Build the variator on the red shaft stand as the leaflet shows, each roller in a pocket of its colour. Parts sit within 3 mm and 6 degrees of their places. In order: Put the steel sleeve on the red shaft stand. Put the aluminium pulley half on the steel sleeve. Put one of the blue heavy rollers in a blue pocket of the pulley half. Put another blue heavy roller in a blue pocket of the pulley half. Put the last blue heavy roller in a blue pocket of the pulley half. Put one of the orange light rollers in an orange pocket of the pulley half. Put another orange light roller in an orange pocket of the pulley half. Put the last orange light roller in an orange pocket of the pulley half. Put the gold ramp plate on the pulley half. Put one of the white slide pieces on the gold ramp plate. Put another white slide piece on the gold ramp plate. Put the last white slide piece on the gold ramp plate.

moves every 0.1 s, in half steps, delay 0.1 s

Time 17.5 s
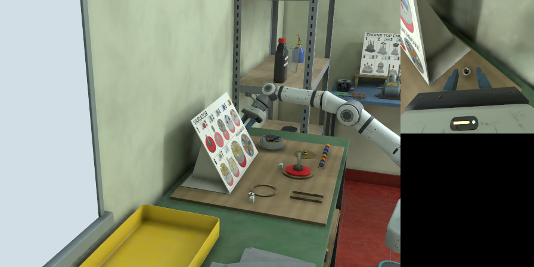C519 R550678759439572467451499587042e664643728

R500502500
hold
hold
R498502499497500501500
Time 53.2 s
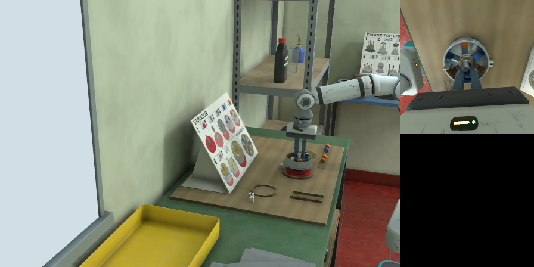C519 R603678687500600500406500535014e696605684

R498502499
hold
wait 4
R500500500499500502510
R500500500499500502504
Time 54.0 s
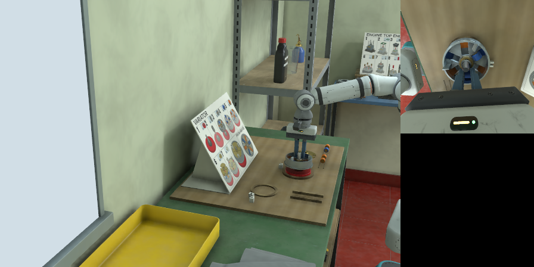C519 R603678687500600500406500535017e696605684

R500500500500500500500
hold
hold
hold
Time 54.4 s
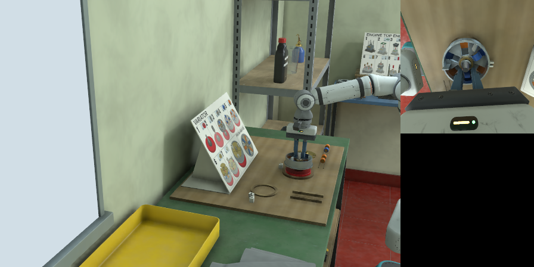C519 R603678687500600500406500535018e696605684

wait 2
R500484500
R502468501
R507456507501504503500
R515454517501510503500
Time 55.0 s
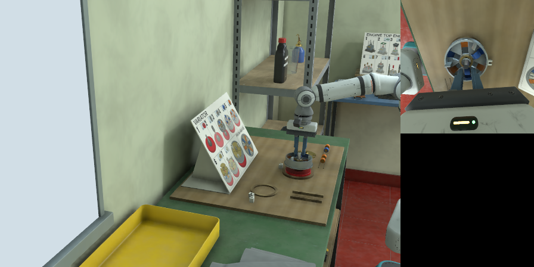C519 R604673687500600500407500536018e697605684

R524468529502520508500
R530488535503530514509
R535500539503534514500
R535504539502534515500
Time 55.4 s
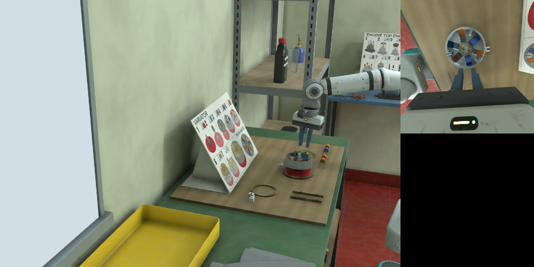C519 R610669695492600503416491554023e708601685

R534506540502536515500
R535504539502536515500
R533506538499534516500
R535506539498534518500
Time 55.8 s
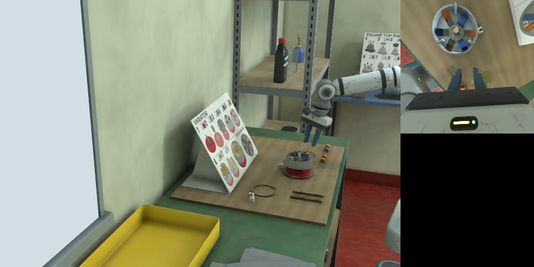C519 R618670703481598507435482574027e721599685

R535506539498534518500
R533506538497534517500
R532506539497534517500
R534506540495532518500
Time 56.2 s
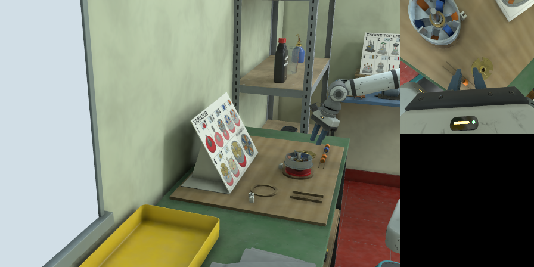C519 R625672712470595511459476588027e732598684

R535506539495532518500
R535506539493532519500
R533506538493532519500
R533506538493532519500
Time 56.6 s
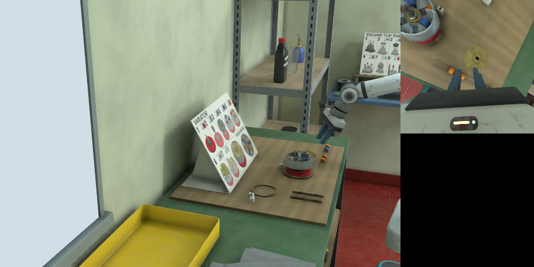C519 R633673720459590515485477596027e742598680

R533506538490532520500
R535508539490530520500
R534510540489530521500
R530512538487530520500
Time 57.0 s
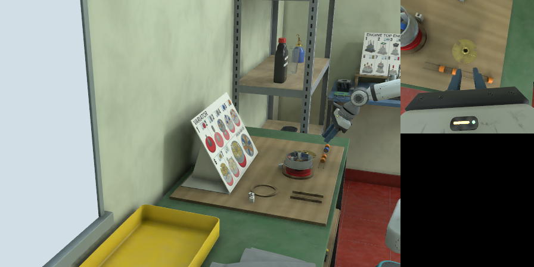C519 R640675728450584519512485598027e749599676

R529516537487528520500
R524524537487526520500
R514534530489522517500
R502544523493516512500
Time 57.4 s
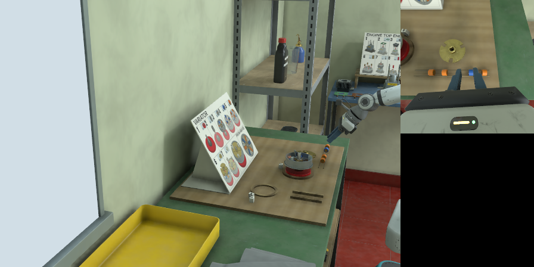C519 R645679735442579522530496595027e751599672

R495544516497508505500
R492536509
R493522503
R496510500
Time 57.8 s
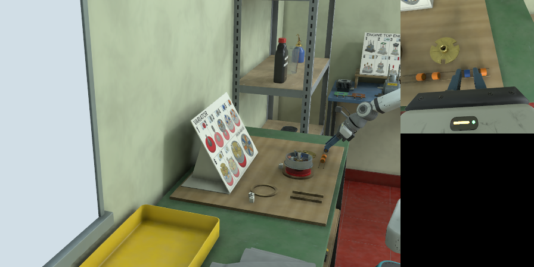C519 R644688738441577523535499594027e745598676

hold
hold
R500500500
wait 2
R500500500500500500484
hold
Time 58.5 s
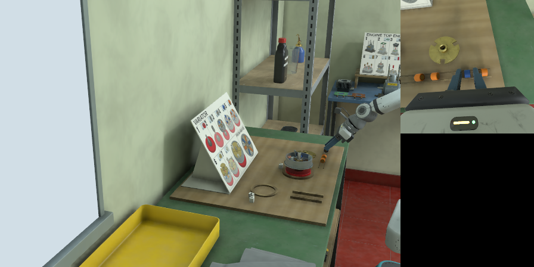C519 R643688738441577523535499594025e745598676

hold
hold
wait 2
R498482499500500500496
R495466497498502499500
